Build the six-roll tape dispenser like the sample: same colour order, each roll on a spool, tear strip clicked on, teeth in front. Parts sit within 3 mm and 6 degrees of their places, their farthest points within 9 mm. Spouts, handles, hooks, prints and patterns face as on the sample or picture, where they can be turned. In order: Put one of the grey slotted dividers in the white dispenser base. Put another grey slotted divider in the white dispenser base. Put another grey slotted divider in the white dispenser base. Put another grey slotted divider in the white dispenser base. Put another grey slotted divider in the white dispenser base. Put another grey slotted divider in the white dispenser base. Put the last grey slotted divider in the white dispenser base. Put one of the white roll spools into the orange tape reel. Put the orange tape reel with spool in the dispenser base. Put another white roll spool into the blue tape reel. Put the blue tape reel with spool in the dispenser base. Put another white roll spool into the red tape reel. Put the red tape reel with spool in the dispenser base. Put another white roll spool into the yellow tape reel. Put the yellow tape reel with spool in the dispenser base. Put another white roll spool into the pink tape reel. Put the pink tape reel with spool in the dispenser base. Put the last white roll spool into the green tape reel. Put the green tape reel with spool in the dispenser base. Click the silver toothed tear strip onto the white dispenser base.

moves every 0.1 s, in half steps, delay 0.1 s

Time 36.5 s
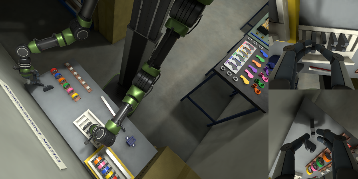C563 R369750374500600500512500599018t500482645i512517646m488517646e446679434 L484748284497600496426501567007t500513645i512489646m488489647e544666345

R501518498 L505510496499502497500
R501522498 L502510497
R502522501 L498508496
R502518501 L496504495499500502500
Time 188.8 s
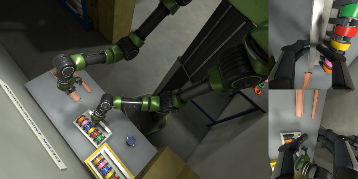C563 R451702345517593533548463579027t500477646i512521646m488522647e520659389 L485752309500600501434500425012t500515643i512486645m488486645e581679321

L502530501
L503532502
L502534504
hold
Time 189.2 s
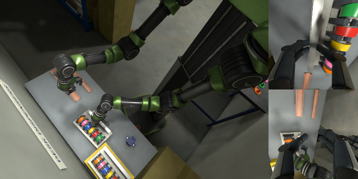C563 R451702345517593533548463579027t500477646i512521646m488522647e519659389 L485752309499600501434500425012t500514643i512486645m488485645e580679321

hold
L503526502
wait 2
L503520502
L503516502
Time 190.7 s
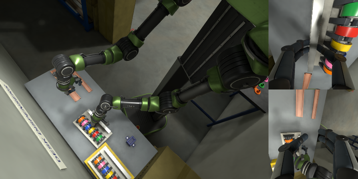C563 R450702345517593533548463579027t500477646i512521646m488522647e520660389 L485753309500600501434501425012t500515643i512485646m488485645e581679321

L503482502t500501500i500499500m500499500
L503470502t500502500i500498500m500498500
L502456501t500502499i500497499m500497499
L503446502t500503499i500496499m500496499
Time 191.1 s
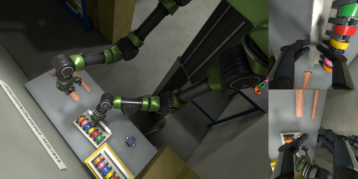C563 R450702345517593533548463579027t500477646i512521646m488522647e520660389 L485750309500600501434501425017t500517643i512483646m488483646e582679321

L502428501t500513501i500486500m500487500
L502408501t500522502i500478501m500479501
L502394501
L502392501t500512501m500488501
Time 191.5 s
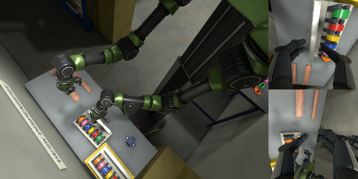C563 R450702345517593533548463579027t500477646i512521646m488522647e520660389 L485736309500600501434500425047t500533645i512468647m488468646e583679321

L503412499
L502438501
L502466501
L502484501
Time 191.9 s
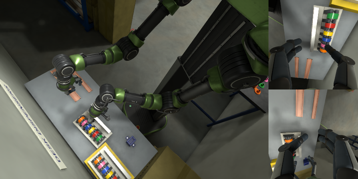C563 R450702345517593533548463579027t500477646i512521646m488522647e520660389 L485722309500600501434500425062t500540645i512461647m488461647e582679321

hold
Lt500501500
hold
hold
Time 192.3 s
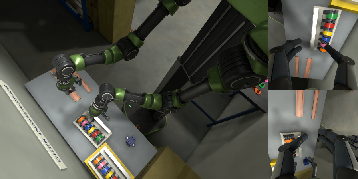C563 R450702345517593533548463579027t500477646i512521646m488522647e520660389 L485721309500600501434501425063t500541645i512461647m488461647e582679321

hold
hold
hold
hold
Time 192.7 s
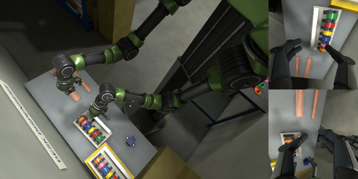C563 R450702345517593533548463579027t500477646i512521646m488522647e520660389 L485721309500600501434501425063t500541645i512461647m488461647e582679321

done
